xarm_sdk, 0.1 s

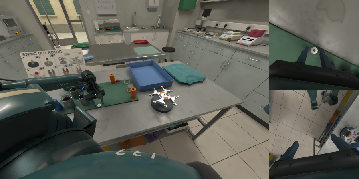R 370 -190 332, 0 0 -100, 0 100 0, 110. L 280 468 28, -1 0 -100, -90 43 1, 40. Base. Head 35 41. Camera 98 48 492, 62 43 -66, 57 -82 0
right.set_servo_cartesian([370.4, -190.2, 332.1, 180.0, 0.0, -180.0])
right.set_gripper_position(850)
left.set_servo_cartesian([279.6, 467.6, 27.7, 179.6, 0.0, -115.3])
left.set_gripper_position(306)
base.move(0.0, 0.0, 0.0)
head.move(35.0, 40.9)

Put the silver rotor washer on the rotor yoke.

right.set_servo_cartesian([370.4, -190.2, 332.2, 180.0, 0.0, -180.0])
left.set_servo_cartesian([279.6, 467.6, 23.7, 179.7, 0.0, -115.4])
base.move(-0.3, 0.0, 0.0)
head.move(34.9, 40.9)
